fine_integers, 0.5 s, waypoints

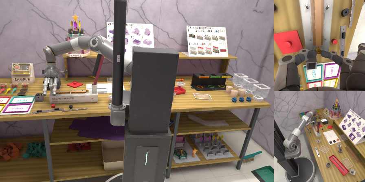R 431 618 90, -14 -2 -99, -99 -10 14, 11, tips 0 -20 158, 30 122 159, 0 15 160, -30 122 159. Base. Camera -1008 149 739, 91 -8 -40, -6 -100 7
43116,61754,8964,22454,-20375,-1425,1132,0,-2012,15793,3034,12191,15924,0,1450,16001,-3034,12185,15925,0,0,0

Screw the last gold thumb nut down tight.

43073,61784,8948,10965,-28837,-2008,0,0,-1026,15302,3034,10639,17022,0,43,15214,-3034,10662,16982,-7,3,6
